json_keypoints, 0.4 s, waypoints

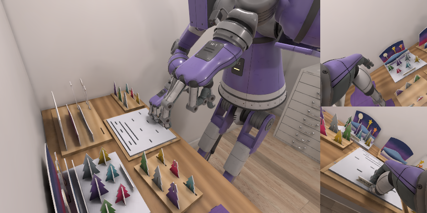R 294 -175 833, 10 1 -100, 99 -5 10, 2, tips 15 39 124, 24 55 126, 7 56 125, -10 43 56. L 462 202 1136, 0 0 -100, -100 0 0, 96, tips 15 12 123, 23 -106 124, 6 -106 125, -10 -41 66. Base. Camera 688 436 1337, -47 -71 -52, -84 54 3
{"right": {"points": [282.3, -176.2, 952.7, 283.4, -174.2, 832.3, 304.8, -175.4, 834.4], "thumb": [14.7, 38.5, 124.4], "index": [24.4, 54.6, 125.8], "middle": [7.0, 55.6, 125.4], "ring": [-9.9, 43.1, 56.0]}, "left": {"points": [461.9, 202.1, 1255.7, 403.7, 202.0, 1135.8, 519.7, 202.0, 1135.6], "thumb": [15.1, 12.3, 123.0], "index": [23.2, -105.6, 124.3], "middle": [5.9, -106.2, 125.3], "ring": [-10.2, -40.7, 66.0]}, "base": [0.0, 0.0, 0.000]}

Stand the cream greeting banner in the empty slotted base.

{"right": {"points": [296.8, -183.0, 984.1, 292.1, -180.7, 863.0, 325.4, -182.5, 866.4], "thumb": [14.7, 33.0, 124.4], "index": [24.4, 61.8, 125.7], "middle": [7.0, 60.9, 125.3], "ring": [-9.9, 41.0, 61.5]}, "left": {"points": [461.8, 202.1, 1256.0, 403.7, 202.0, 1136.0, 519.7, 202.1, 1135.9], "thumb": [15.1, 12.0, 123.1], "index": [22.6, -105.7, 124.2], "middle": [5.5, -106.2, 125.3], "ring": [-10.2, -40.7, 65.9]}, "base": [-0.2, 0.1, 0.000]}
